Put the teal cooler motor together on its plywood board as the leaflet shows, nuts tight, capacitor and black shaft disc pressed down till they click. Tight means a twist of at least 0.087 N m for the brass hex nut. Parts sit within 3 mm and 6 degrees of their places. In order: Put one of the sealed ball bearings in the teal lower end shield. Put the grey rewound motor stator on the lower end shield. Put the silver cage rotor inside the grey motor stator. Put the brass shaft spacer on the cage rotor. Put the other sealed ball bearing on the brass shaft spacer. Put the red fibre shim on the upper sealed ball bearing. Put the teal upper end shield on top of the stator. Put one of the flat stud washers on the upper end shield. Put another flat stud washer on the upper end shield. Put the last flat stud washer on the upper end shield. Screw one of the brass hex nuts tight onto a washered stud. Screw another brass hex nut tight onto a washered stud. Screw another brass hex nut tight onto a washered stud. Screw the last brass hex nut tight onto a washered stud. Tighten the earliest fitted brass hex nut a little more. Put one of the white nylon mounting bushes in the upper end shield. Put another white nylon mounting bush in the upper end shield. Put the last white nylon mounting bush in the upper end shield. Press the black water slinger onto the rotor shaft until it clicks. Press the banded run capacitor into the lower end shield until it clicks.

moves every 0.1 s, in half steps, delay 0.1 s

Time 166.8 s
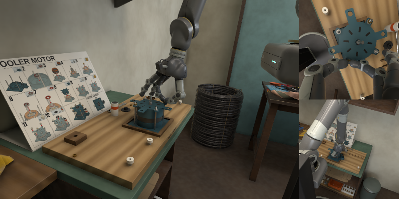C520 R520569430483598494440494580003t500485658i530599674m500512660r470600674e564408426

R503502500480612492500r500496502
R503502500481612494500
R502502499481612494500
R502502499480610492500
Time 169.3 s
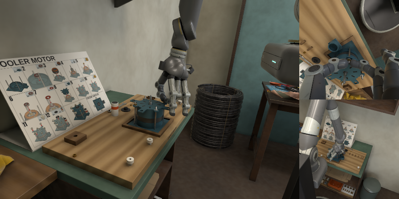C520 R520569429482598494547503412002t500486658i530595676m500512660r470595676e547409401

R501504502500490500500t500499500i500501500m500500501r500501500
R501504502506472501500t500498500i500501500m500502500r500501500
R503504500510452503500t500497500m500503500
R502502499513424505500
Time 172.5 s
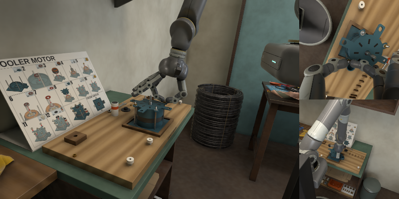C520 R520569430482598493402483511003t500485658i530621661m500512660r470623658e567409429

R501500502481600494500i500493506r500492506
R501500502481602494500t500508495i500494504m500487493r500492506
R501500502483602493500i500495503r500492505
R503500500483602493500i500496503r500492505
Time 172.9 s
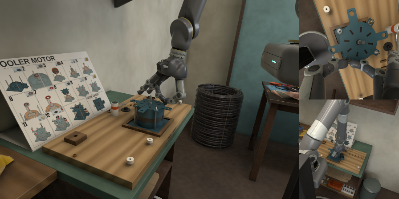C520 R520569430482598493437494577003t500485658i530611668m500511660r470613666e565409426

R502500499481602494500t500509495i500493504r500492505
R502500499481602494500i500494504r500493504
R502500499481600494500i500498501r500493504
R502502499481600494500i500497501r500493504
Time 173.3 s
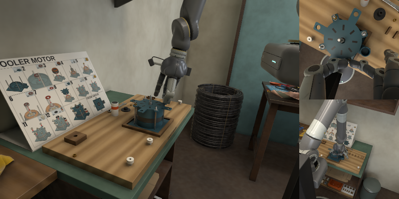C520 R520569430482598493511509599002t500485658i530604672m500511660r470604671e562408423

R500502500483600493500i500498501r500494503
R500502500483600493500i500497502r500494503
R500502500481602494500i500496502e481500477
R500502500480600492500i500498501e480502475
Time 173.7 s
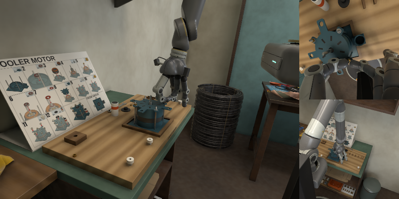C520 R521569430482598494578518560003t500485658i530602673m500511660r470596675e559407418

R500502500480600492500
R500502500483600493500t500509494i500499500
R501504502483602493500
R501504502483600493500
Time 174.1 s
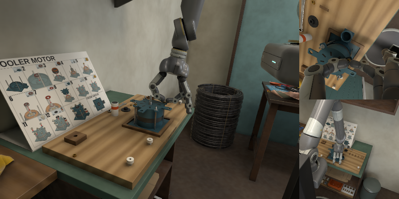C520 R520569429482598493597517485003t500485658i530599675m500511660r470595676e554407411

R501502502484586494500i500497501m500488494
R501502502487568495500
R501504502492548496500i500497501m500488493
R501504502495530496500
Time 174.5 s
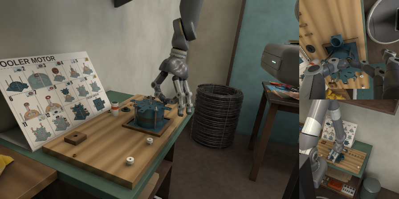C520 R520569429482598493571508430003t500486658i530596676m500512660r470595676e549409404

R503502500496516498500
hold
hold
R500500500500500500500
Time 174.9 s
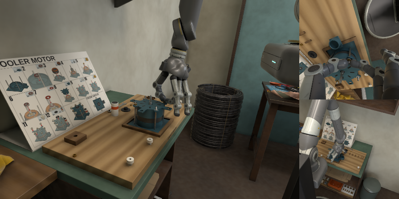C520 R520569429482598493562506422003t500486658i530595676m500512660r470595676e548409402

hold
hold
hold
R503500500500496500500t500508496m500488494
R503502500503490500500t500503498m500495497
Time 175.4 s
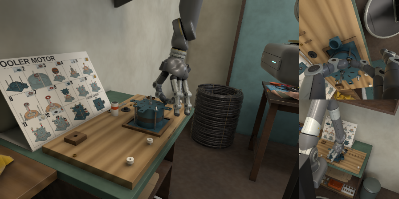C520 R520569429482598493562506422003t500486658i530595676m500512660r470595676e548409402

R503502500506472501500t500499500m500501500
R503502500510452503500t500498500m500502500
R503502500513424505500t500498500m500503500
R501500502517400507500m500502500
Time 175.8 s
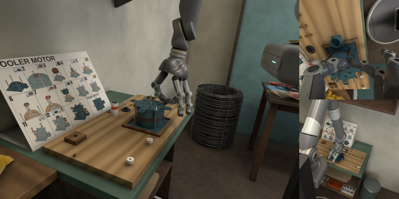C520 R520569429482598493577510437004t500485658i530595676m500512660r470595676e549409404

R501500502520390508500t500499500
R500500500520390508500
R500498500520390508500
R500498500519390509500
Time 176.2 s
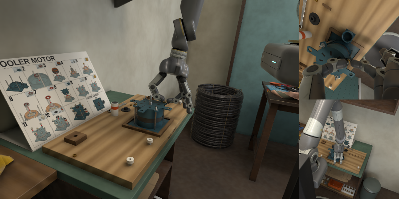C520 R520570430482598494597518513008t500483658i530595676m500514660r470595676e554408412

R501500502517392507500
R500500503519392506500
R497500500520392508500
R499500498520390508500
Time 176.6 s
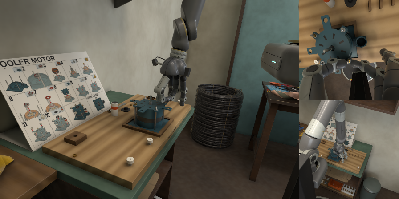C520 R520569430482598493553515584008t500483658i530595676m500514660r470595676e559408419

R501502502520390508500t500501500i500509496m500501500r500508496
R500500500517392507500i500517491r500519490
R500500500517392507500i500517490r500520488
R498500501520392508500i500516489r500518488
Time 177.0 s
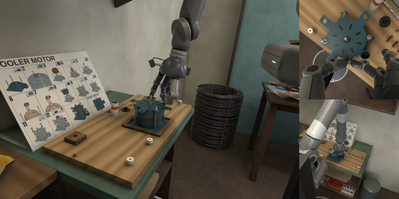C520 R520570430482598493471501596008t500483658i530603672m500514660r470603672e563408424

R500500500520392508500i500514489r500512491
R499498498519392506500i500511492r500508493
R500498500519392506500i500507495r500504496
R500500500519400506500r500502498
